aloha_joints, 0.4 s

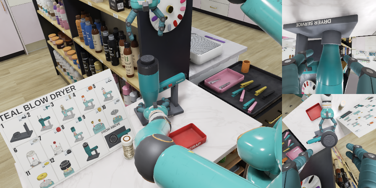R joints 120 58 -93 50 -68 103 165, 570 -315 388, 1 0 -100, 84 54 1, 86, tips 0 -51 146, 12 53 147, -12 53 147. L joints 97 4 -110 61 -29 -20 49, 548 -286 92, 50 -80 -34, 85 53 0, 78, tips 0 47 146, 12 -48 147, -12 -48 147. Torso joints 478. Base. Camera 197 410 735, 40 -69 -60, -89 -45 -8
[1.686, 0.065, -1.924, 1.060, -0.511, -0.354, 0.858, 0.62, 0.000, 0.047, 0.146, 0.012, -0.048, 0.147, -0.012, -0.048, 0.147, 2.090, 1.014, -1.617, 0.881, -1.182, 1.805, 2.875, 0.69, 0.000, -0.051, 0.146, 0.012, 0.053, 0.147, -0.012, 0.053, 0.147, 0.478, 0.000, 0.000, 0.000]

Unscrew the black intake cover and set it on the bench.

[1.595, -0.052, -1.806, 0.780, -0.666, -0.191, 0.887, 0.51, 0.000, 0.038, 0.145, 0.012, -0.038, 0.147, -0.012, -0.038, 0.147, 1.983, 1.080, -1.619, 1.071, -1.194, 1.656, 2.955, 0.74, 0.000, -0.056, 0.146, 0.012, 0.054, 0.147, -0.012, 0.054, 0.147, 0.478, 0.000, 0.000, 0.000]
